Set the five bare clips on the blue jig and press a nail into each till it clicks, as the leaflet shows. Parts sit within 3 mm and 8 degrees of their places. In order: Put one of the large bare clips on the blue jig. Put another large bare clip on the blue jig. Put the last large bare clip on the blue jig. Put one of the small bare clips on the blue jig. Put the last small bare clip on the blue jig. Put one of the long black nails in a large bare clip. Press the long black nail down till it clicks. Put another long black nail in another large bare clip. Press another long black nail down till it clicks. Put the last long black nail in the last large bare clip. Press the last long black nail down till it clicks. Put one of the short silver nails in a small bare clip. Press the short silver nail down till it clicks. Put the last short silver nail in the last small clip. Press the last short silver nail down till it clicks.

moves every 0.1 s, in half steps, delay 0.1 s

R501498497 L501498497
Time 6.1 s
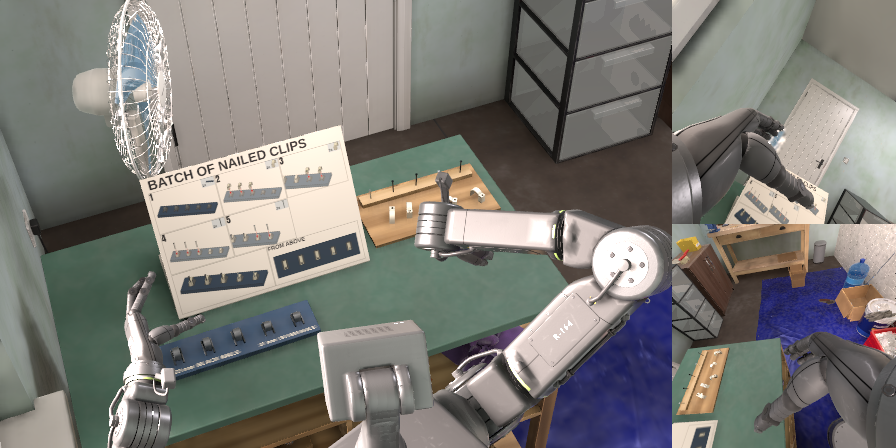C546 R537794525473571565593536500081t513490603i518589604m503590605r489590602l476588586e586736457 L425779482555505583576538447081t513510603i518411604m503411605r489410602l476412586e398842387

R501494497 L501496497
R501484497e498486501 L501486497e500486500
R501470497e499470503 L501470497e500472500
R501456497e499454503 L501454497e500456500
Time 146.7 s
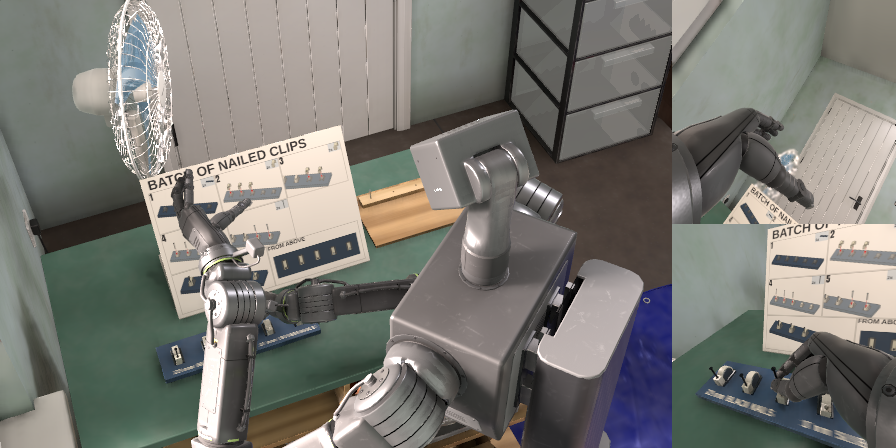C546 R435868539431569475466500594000t513531604i514544605m506537561r492534554l482533549e548842541 L442754516524505597589538476081t513510603i518411604m503411605r489410602l476412586e448817417

Rt499501500
hold
hold
Rt500502500
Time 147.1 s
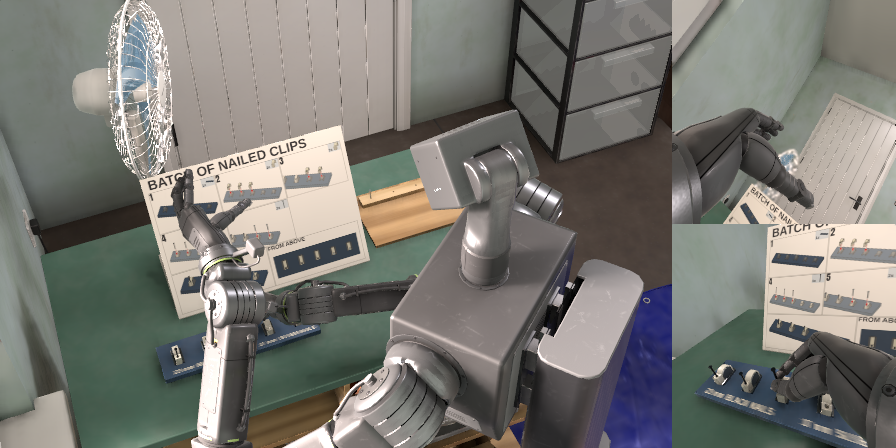C546 R435868539431569475466500594000t512531604i514544605m506537561r492534554l482533549e548842541 L442754516524505597589538476081t513510603i518411604m503411605r489410602l476412586e448817417

hold
hold
hold
hold
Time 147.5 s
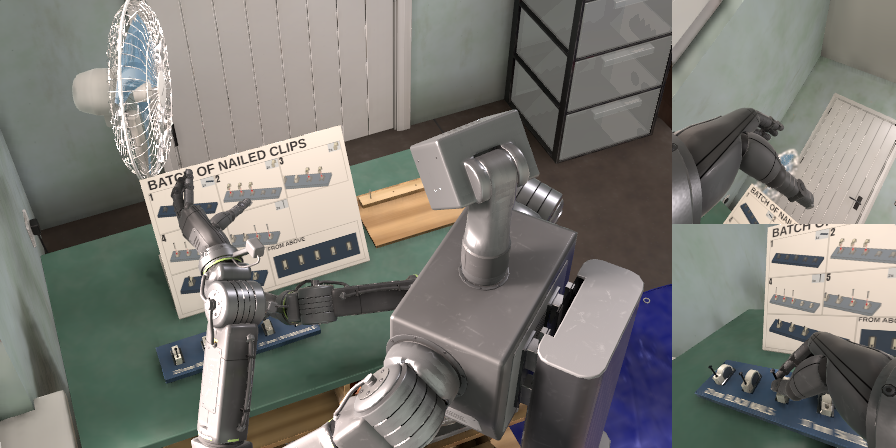C546 R435868539431569475466500594000t512531605i514544605m506537561r492534554l482533549e548842541 L442754516524505597589538476081t513510603i518411604m503411605r489410602l476412586e448817417

R503500501
hold
Rt501502499
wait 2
R500502500490500502500
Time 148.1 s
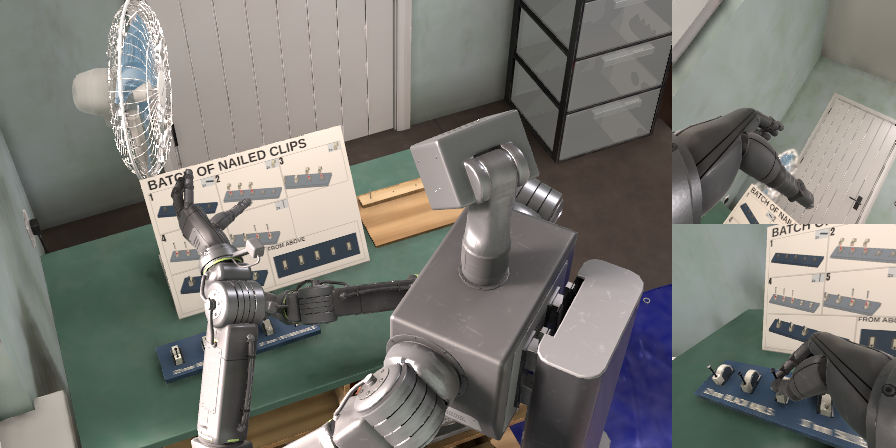C546 R435868539431568475466500594000t513531604i514544605m506537561r492534554l482533549e548842541 L442754516524505597589538476081t513510603i518411604m503411605r489410602l476412586e448817417

R501508502480500504500
R501510502
R503512501490500502500
R502510499
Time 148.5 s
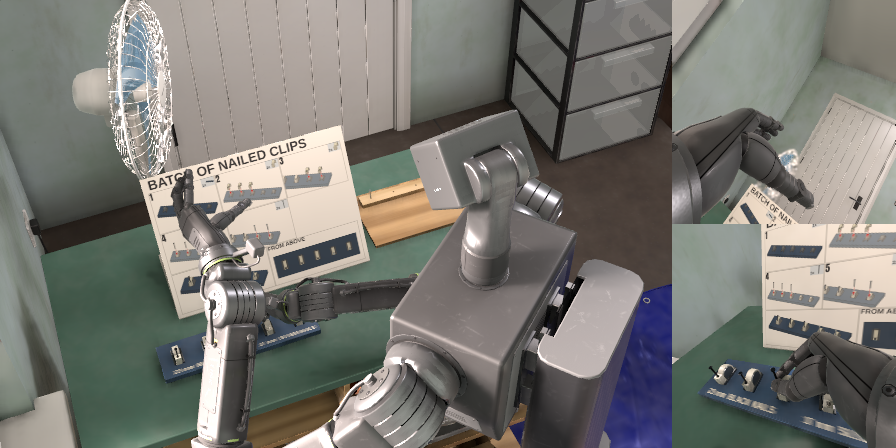C546 R435870539430565470466507594000t513531604i514544605m506537561r492534554l482533549e548842542 L442754516524505597589538476081t513510603i518411604m503411605r489410602l476412586e448817417

R502510499
R502510499
R502510499
R503508501
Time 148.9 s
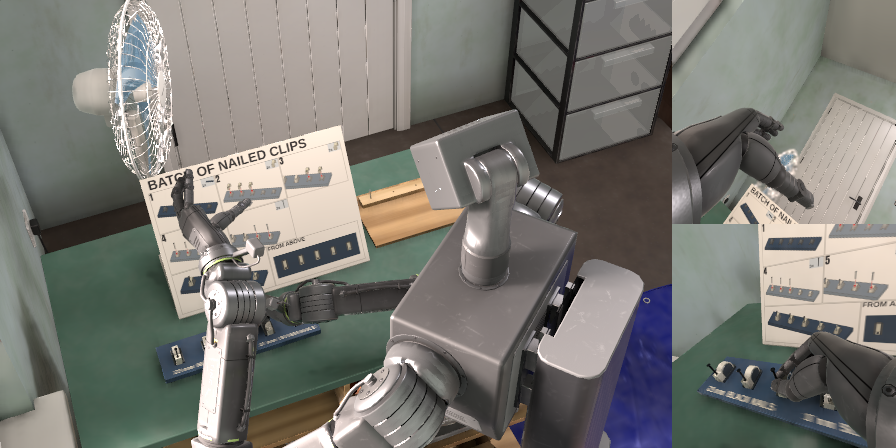C546 R435872539430565469466508594000t513531604i514544605m506537561r492534554l482533549e549843541 L442754516524505597589538476081t513510603i518411604m503411605r489410602l476412586e448817417

hold
hold
R502498499
hold
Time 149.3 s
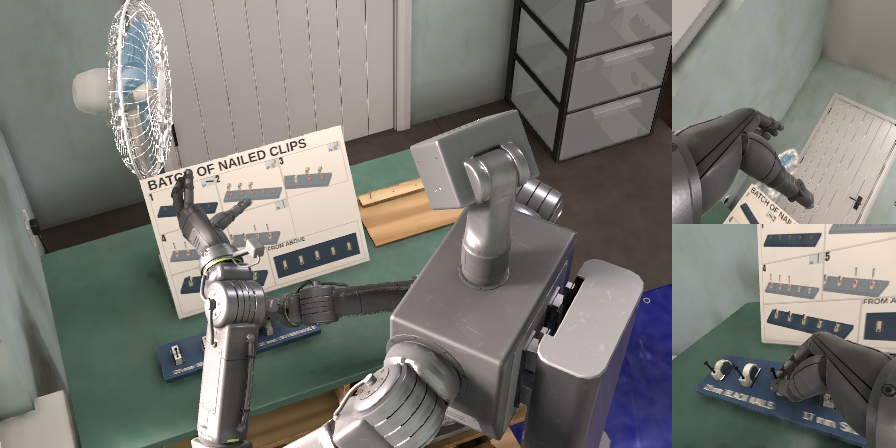C546 R435873539430565469466508594000t513531604i514544605m506537561r492534554l482533549e549843541 L442754516524505597589538476081t513510603i518411604m503411605r489410602l476412586e448817417

Rt500501500i500499500
R502500499
Rt500499500i500501500
Rt500499500
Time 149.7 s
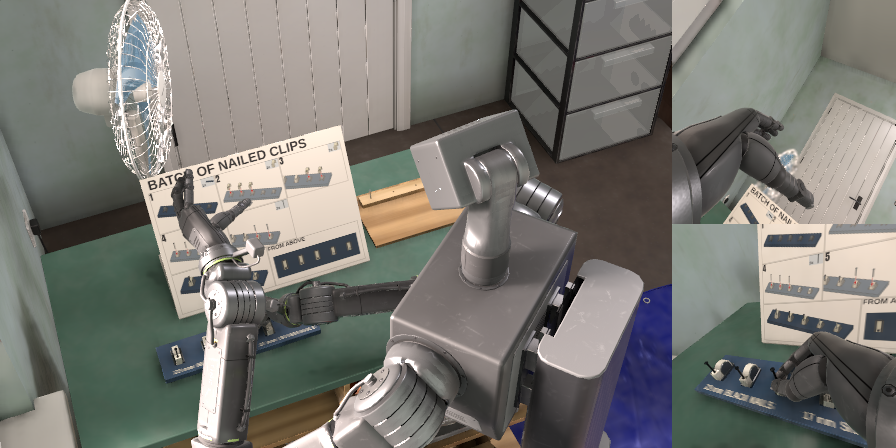C546 R435873539430565469466508594000t513531604i514544606m506537561r492534554l482533549e549843541 L442754516524505597589538476081t513510603i518411604m503411605r489410602l476412586e448817417

Rt500498500i500502500
Rt500497500i499503500
Rt500494500i499508500
Ri499508500m500500501r500500501l500500501
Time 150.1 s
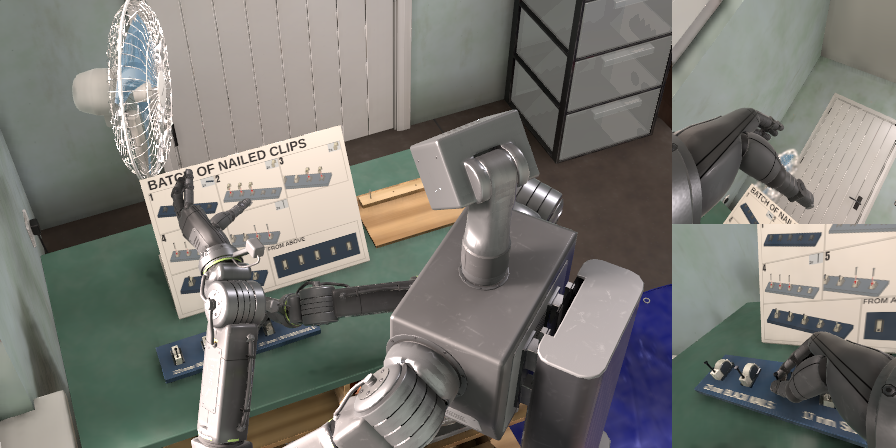C546 R435873539430565469466508594000t513529604i514546606m506537561r492534554l482533549e549843541 L442754516524505597589538476081t513510603i518411604m503411605r489410602l476412586e448817417

Rt500497500
Ri499504500
Ri499504500
hold
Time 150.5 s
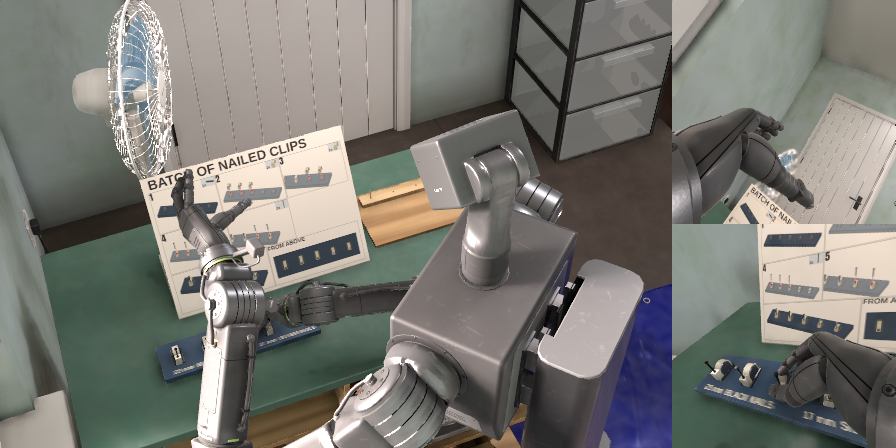C546 R435873539430565469466508594007t513524604i513552605m506537562r492534555l482533550e549843541 L442754516524505597589538476081t513510603i518411604m503411605r489410602l476412586e448817417

Ri500504500
hold
Ri499504501
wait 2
R502490499503500501500e499498509
R502478499505500502500
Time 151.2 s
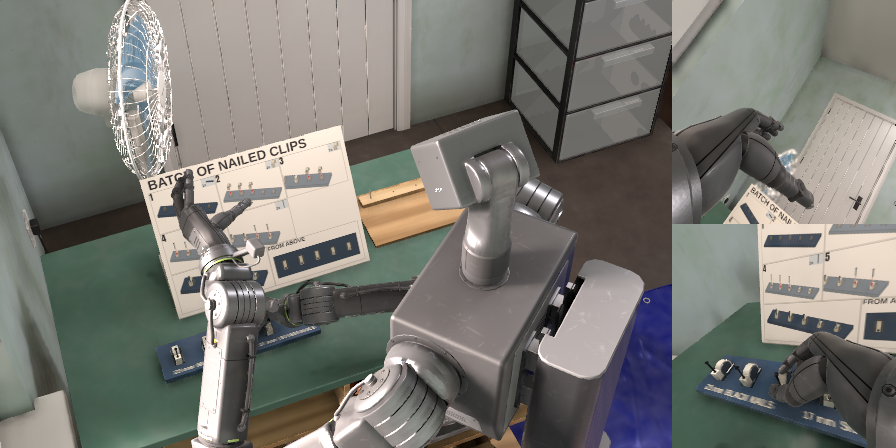C546 R435873539430565469466508594009t513524604i513554605m506537562r492534555l482533550e549843541 L442754515524505597589538476081t513510603i518411604m503411605r489410602l476412586e448817417

R503468497510500504500
R505466491513500506500i500499500
R509476484517500506500i500498500
R511486478517500506500
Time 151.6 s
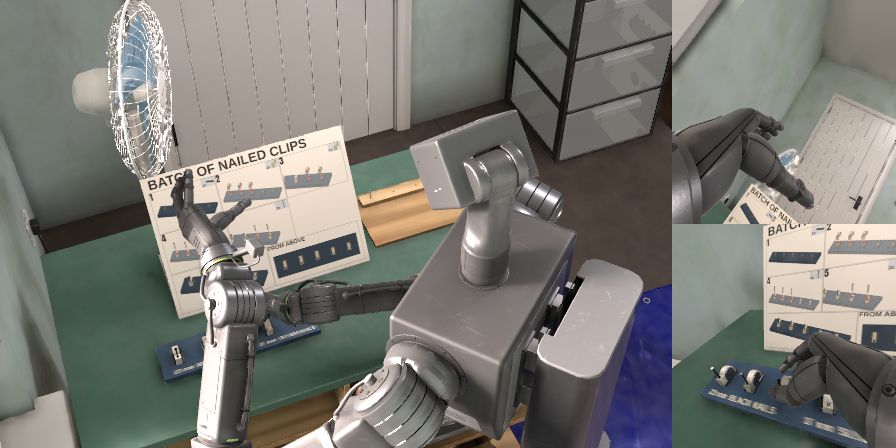C546 R435868538429565473466501594010t513524604i512556606m506537562r492534555l482533550e549843541 L442754516524505597589538475081t513510603i518411604m503411605r489410602l476412586e448818417

R509496479515500505500
R507502484509500505500
R505510491
R503514497
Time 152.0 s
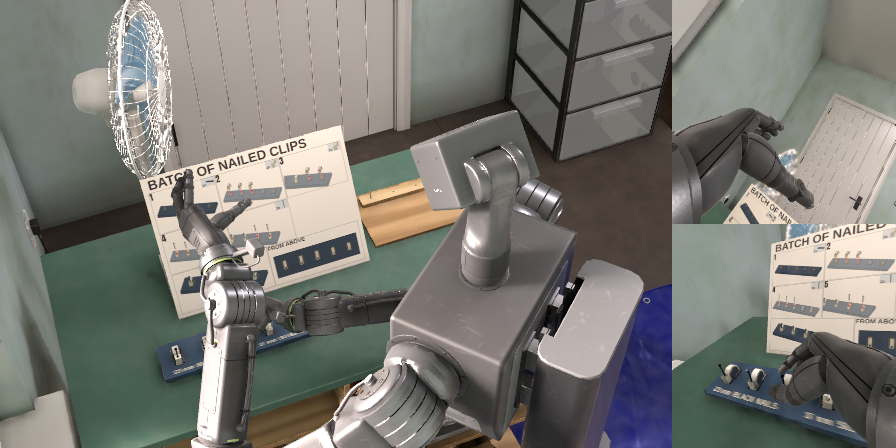C546 R437867535427565478466493594009t513524604i512555606m506537562r492534555l482533550e551844538 L442754516524505597589538476081t513510603i518411604m503411605r489410602l476412586e448818417

R504518499
R502520499
hold
hold
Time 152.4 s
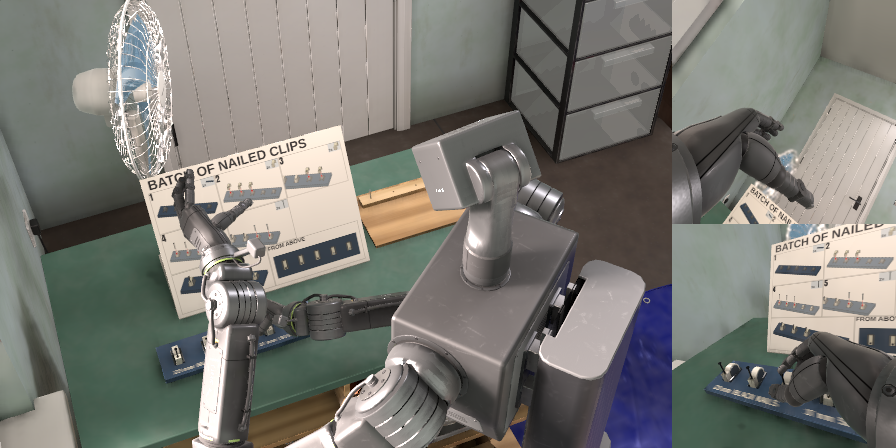C546 R437869535426564479466491594008t513524604i514554605m506537562r492534555l482533550e551844537 L442754515524505597589538476081t513510603i518411604m503411605r489410602l476412586e448818417

R503514501i498501500
hold
R503508501i498502500
R502500499
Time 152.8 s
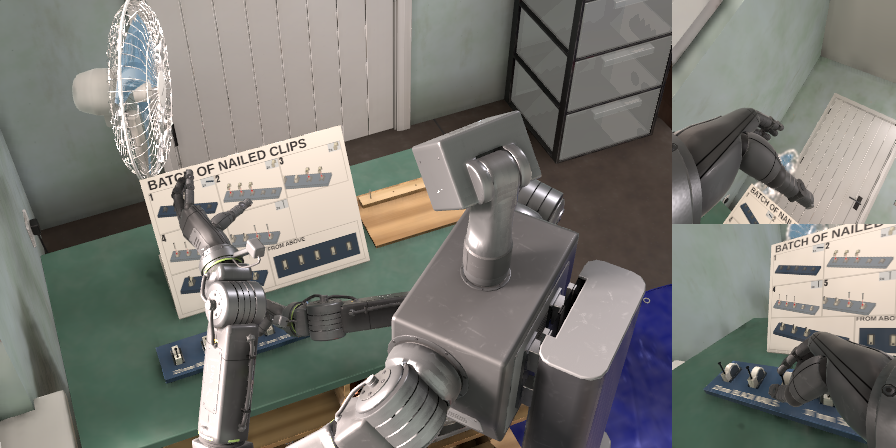C546 R437869535426564479466491594008t513524604i514553605m506537562r492534555l482533550e551844537 L442754515524505597589538476081t513510603i518411604m503411605r489410602l476412586e448818417

R502490499i497502500
R502480499i497502500
R502480499
Ri499500500
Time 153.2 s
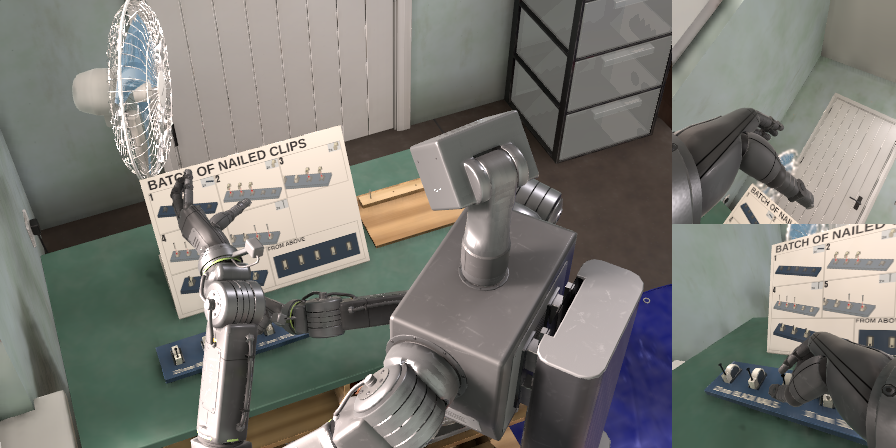C546 R437867535427564479466492594009t513524604i512555605m506537562r492534555l482533550e551844537 L442755516524505597589538475081t513510603i518411604m503411605r489410602l476412586e448818417

Ri500499500
hold
hold
R503488501e496496510
R506476504
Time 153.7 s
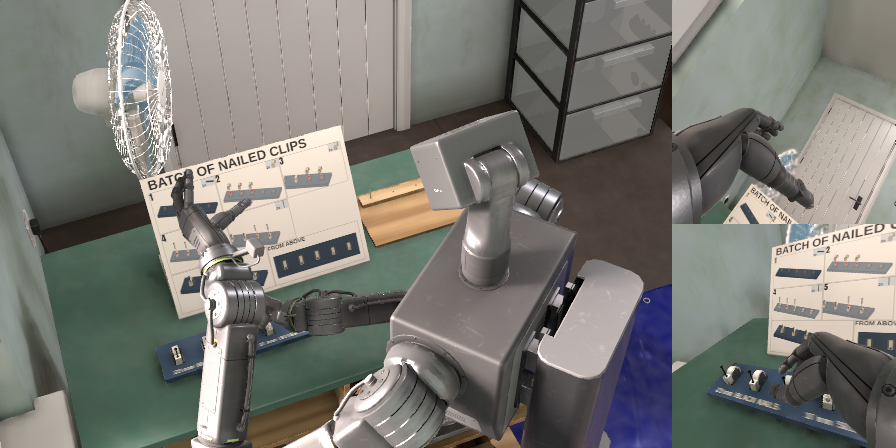C546 R437866535427565478466492594009t513524604i513555605m506537562r492534555l482533550e551844538 L442754516524505597589538476081t513510603i518411604m503411605r489410602l476412586e448818417

R525468518500504500500
R548468535500506500500
R575476554499508498500
R594486568499510498500e584486544
